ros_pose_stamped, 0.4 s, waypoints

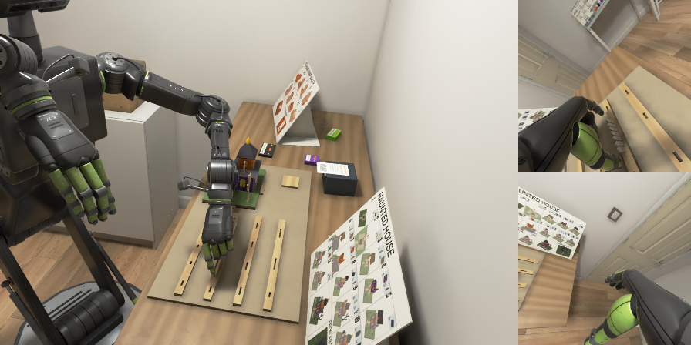R 535 -229 428, 0 0 -100, 100 0 0, 96, tips 15 -12 123, 21 106 124, 4 106 125, -13 107 122, -28 104 102. L 544 100 61, 15 8 -99, -43 90 1, 55, tips 15 1 124, 15 -95 125, 7 -43 74, -10 -40 66, -21 -40 60. Base. Camera 1039 -524 806, -45 73 -52, 83 56 7
right_pose: {position: {x: 0.5346, y: -0.2290, z: 0.4277}, orientation: {x: -0.707, y: -0.707, z: 0.001, w: 0.001}}
right_gripper: {position: 0.0960}
right_thumb: {thumb_x: 0.0149, thumb_y: -0.0120, thumb_z: 0.1231}
right_index: {index_x: 0.0211, index_y: 0.1056, index_z: 0.1242}
right_middle: {middle_x: 0.0039, middle_y: 0.1063, middle_z: 0.1253}
right_ring: {ring_x: -0.0125, ring_y: 0.1067, ring_z: 0.1216}
right_little: {little_x: -0.0282, little_y: 0.1044, little_z: 0.1022}
left_pose: {position: {x: 0.5443, y: 0.1003, z: 0.0608}, orientation: {x: -0.217, y: 0.972, z: 0.022, w: 0.083}}
left_gripper: {position: 0.0555}
left_thumb: {thumb_x: 0.0149, thumb_y: 0.0012, thumb_z: 0.1243}
left_index: {index_x: 0.0150, index_y: -0.0952, index_z: 0.1253}
left_middle: {middle_x: 0.0067, middle_y: -0.0434, middle_z: 0.0739}
left_ring: {ring_x: -0.0096, ring_y: -0.0400, ring_z: 0.0663}
left_little: {little_x: -0.0211, little_y: -0.0395, little_z: 0.0596}
base: {forward: 0.0000, left: 0.0000, turn_left: 0.000}

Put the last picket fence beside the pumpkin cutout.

right_pose: {position: {x: 0.5341, y: -0.2283, z: 0.4281}, orientation: {x: -0.707, y: -0.707, z: 0.000, w: 0.001}}
left_pose: {position: {x: 0.5448, y: 0.1002, z: 0.0399}, orientation: {x: -0.218, y: 0.972, z: 0.020, w: 0.086}}
left_gripper: {position: 0.0560}
left_thumb: {thumb_x: 0.0149, thumb_y: 0.0023, thumb_z: 0.1242}
left_index: {index_x: 0.0150, index_y: -0.0951, index_z: 0.1253}
left_middle: {middle_x: 0.0067, middle_y: -0.0434, middle_z: 0.0740}
left_little: {little_x: -0.0209, little_y: -0.0395, little_z: 0.0597}
base: {forward: 0.0000, left: 0.0002, turn_left: 0.000}
